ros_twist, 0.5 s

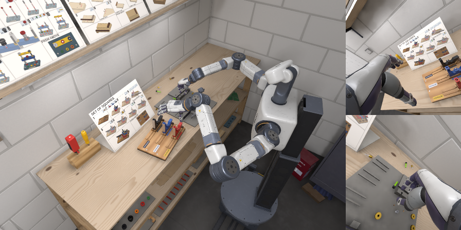R 664 -216 114, 2 0 -100, 98 -21 2, 12, tips 15 28 124, 15 66 126, 7 43 74, -10 40 66, -21 39 60. L 559 279 362, 26 0 -97, -97 0 -26, 96, tips 15 12 123, 21 -106 124, 4 -106 125, -13 -107 122, -28 -104 102. Base. Camera 216 1123 1253, 26 -67 -70, -93 -36 -1

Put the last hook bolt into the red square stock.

right_twist: {linear: {x: 0.001, y: -0.227, z: -0.032}, angular: {x: 0.01, y: 0.02, z: -0.08}}
right_gripper: {position: 0.012}
right_thumb: {thumb_x: 0.000, thumb_y: 0.000, thumb_z: 0.000}
right_index: {index_x: 0.000, index_y: 0.000, index_z: 0.000}
right_middle: {middle_x: 0.000, middle_y: 0.000, middle_z: 0.000}
right_ring: {ring_x: 0.000, ring_y: 0.000, ring_z: 0.000}
right_little: {little_x: 0.000, little_y: 0.000, little_z: 0.000}
left_twist: {linear: {x: 0.000, y: 0.000, z: 0.000}, angular: {x: 0.00, y: 0.00, z: 0.00}}
left_gripper: {position: 0.096}
left_thumb: {thumb_x: 0.000, thumb_y: 0.000, thumb_z: 0.000}
left_index: {index_x: 0.000, index_y: 0.000, index_z: 0.000}
left_middle: {middle_x: 0.000, middle_y: 0.000, middle_z: 0.000}
left_ring: {ring_x: 0.000, ring_y: 0.000, ring_z: 0.000}
left_little: {little_x: 0.000, little_y: 0.000, little_z: 0.000}
cmd_vel: {linear: {x: 0.000, y: 0.000}, angular: {z: 0.000}}
